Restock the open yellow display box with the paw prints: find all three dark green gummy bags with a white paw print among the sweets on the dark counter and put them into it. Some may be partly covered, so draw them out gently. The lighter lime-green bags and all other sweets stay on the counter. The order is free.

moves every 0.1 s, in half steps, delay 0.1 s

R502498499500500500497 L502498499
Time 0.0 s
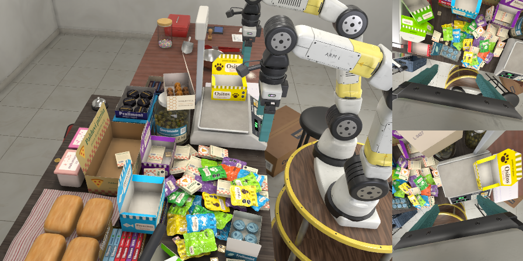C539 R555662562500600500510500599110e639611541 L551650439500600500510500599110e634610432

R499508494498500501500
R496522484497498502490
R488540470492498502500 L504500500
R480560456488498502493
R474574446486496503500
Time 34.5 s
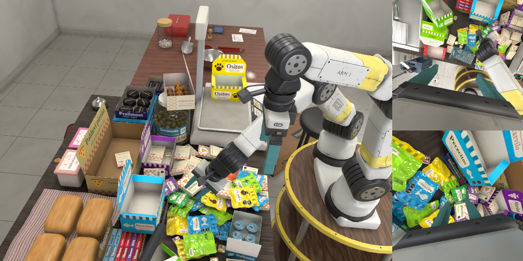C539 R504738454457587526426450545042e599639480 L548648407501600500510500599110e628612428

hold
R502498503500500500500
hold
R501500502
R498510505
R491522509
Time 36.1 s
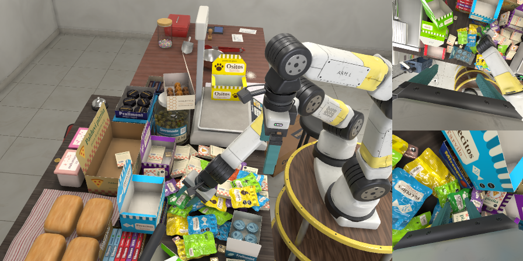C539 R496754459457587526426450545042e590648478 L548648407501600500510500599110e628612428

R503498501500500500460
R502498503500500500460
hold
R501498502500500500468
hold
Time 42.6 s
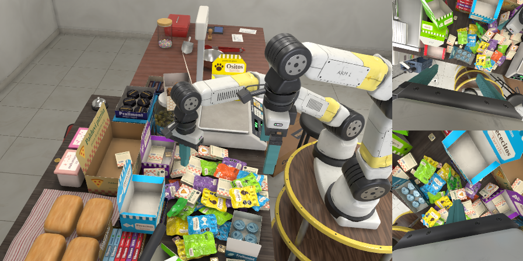C539 R497709461500600500414500552000e577654497 L548648407501600500510500599110e628612428

hold
hold
hold
hold
hold
hold
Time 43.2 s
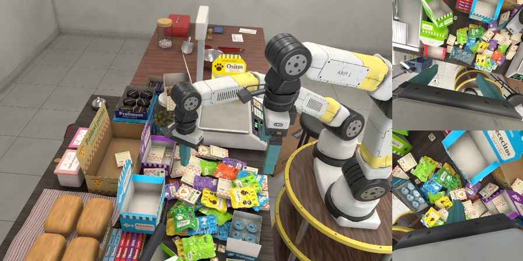C539 R497709461500600500414500552000e577654497 L548648407501600500510500599110e628612428

hold
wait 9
R506508499500494504510
R509520492500488509500
R515532487501482513500
R517544481500478516518
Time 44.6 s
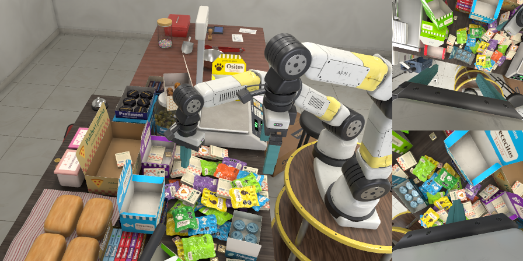C539 R498714459494600500411495544000e581647499 L548648407501600500510500599110e628612428

R520550479502474520500
R520552479503472521516
R520552478503472521500
R520552478503472521508
R520552478505472520500
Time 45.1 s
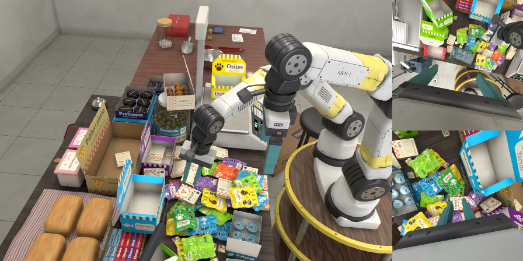C539 R502727453478597499405479523033e590637500 L548648407501600500510500599110e628612428

R521552477506472519507
R520550479507474521500
R519546480506476519503
R514536485506482515500
R509524492504488511500
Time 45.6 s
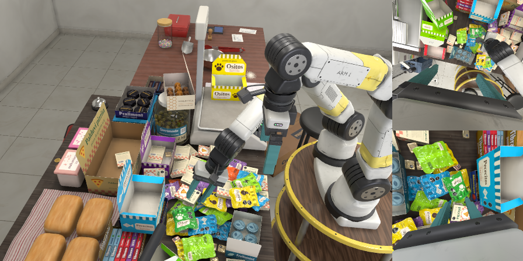C539 R507742446460592497409460496044e595634495 L548648407501600500510500599110e627612428

R507512496
R504502500501498502500
hold
hold
R494512501
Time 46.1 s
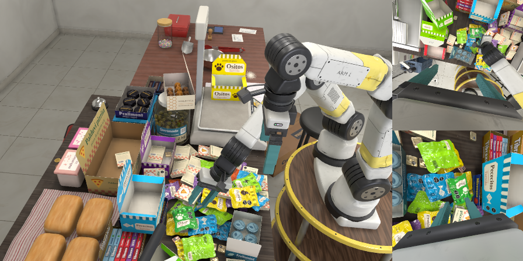C539 R508743446458590497410457493044e596634494 L548648407501600500510500599110e627612428

R487528501
R482544501
R479550500
R480542502
R488530502
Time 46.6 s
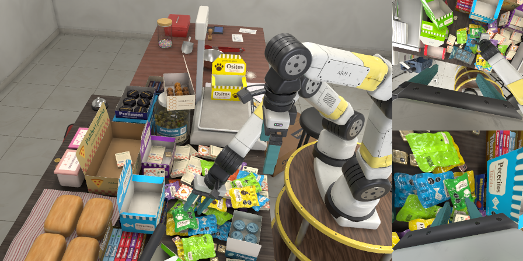C539 R503754445458591497410458493044e590641490 L548648407501600500510500599110e628612428

R496514500
R500502500
hold
R503498501500502500460
R503498501500502500460
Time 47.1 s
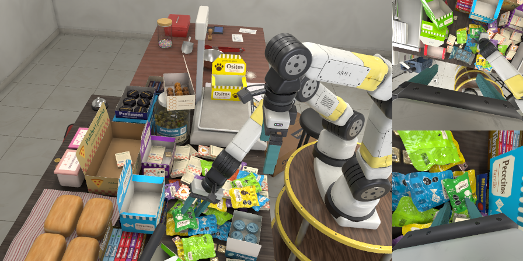C539 R502756445458591497410458494044e589643489 L548648407501600500510500599110e628612428

R503500501500500500460
hold
hold
R501498502500500500490
R501498502500500500495
